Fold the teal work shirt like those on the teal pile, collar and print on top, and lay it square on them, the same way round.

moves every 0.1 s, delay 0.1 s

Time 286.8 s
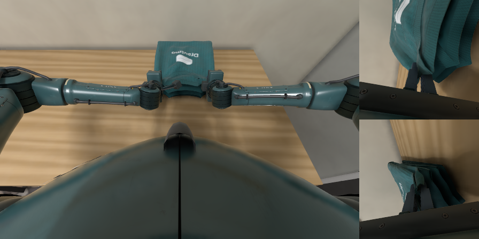C557 R529602373500545589500589455012e597554301 L474601371500546589500589454008e404554305 E500557

R500496503500500500511 L500496503500501500518
R500496503 L500496503
R500496502 L500496502
hold
hold
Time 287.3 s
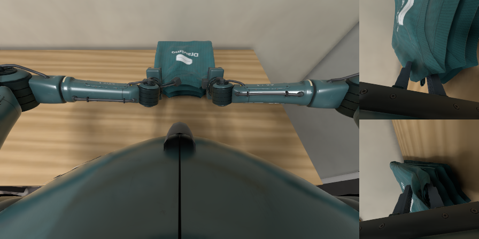C557 R529599374500545589500589455032e597553301 L474599373501545589500589455032e404553305 E500557

hold
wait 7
R501499496 L500500496
R501499492500500500504 L500499491500499500504
R502498486 L499499486
R502497483500500500505 L498498483500499501505
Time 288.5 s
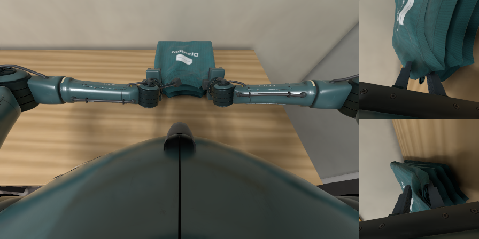C557 R530599372500545589500589455036e598553301 L474599370500545589500589455036e404553305 E500557

R503497481e507496496 L497498481
R503497482 L497497481500500500503
R503496482 L496496481e494497497
R504496482499500500503 L496495482
R505494483 L496493484
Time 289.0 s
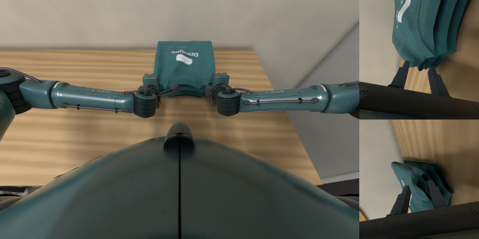C557 R531597361500545589500589455041e602552298 L472597360500545589500589455040e400552303 E500557

R504492484 L495493484499500500500
R504490485499500500500 L495491485
R505489485 L495489486499500500503
R506487486 L495487487499500500500
R505487487499500500500 L495486489
